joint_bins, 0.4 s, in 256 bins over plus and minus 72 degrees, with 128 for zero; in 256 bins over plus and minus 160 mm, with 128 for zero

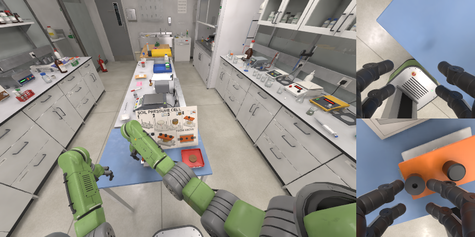R joints -40 31 32 41 133 130 -78, 512 161 96, 1 0 -100, -32 -95 0, 28, tips 18 -22 146, 18 22 147, -18 21 147, -18 -22 146. L joints 28 -30 75 64 125 141 -128, 399 368 75, 0 0 -100, 70 -71 0, 57, tips 18 36 146, 18 -37 146, -18 -36 146, -18 36 146. Torso joints 762. Base. Camera 116 -8 765, 73 -9 -68, -12 -99 0

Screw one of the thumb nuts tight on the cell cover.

129 124 136 123 129 126 82 15 128 135 126 128 117 124 128 118 125 128 138 125 128 128 128 128 128 128 128 115 128 128 128 128 128 128 128 128 128 128 128 128 128 128 128 128
